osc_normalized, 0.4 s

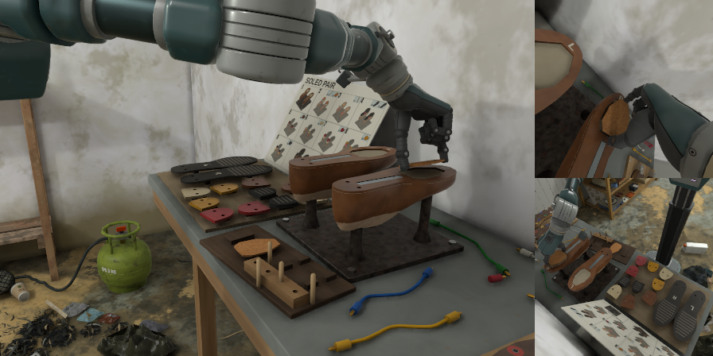R 680 -307 996, 1 -30 -95, 100 -4 2, 52, tips 17 1 125, 15 92 126, 6 44 67, -10 41 60, -21 40 54. Base. Camera 51 -860 1226, 46 83 -32, 87 -49 0

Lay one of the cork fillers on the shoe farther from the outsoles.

[0.012, -0.006, -0.019, -0.158, -0.005, -0.002, 0.23, -0.009, 0.001, -0.004, 0.000, 0.000, 0.000, 0.000, 0.000, 0.000, 0.000, 0.000, 0.000, 0.000, 0.000, 0.000, 0.000, 0.000, 0.000]
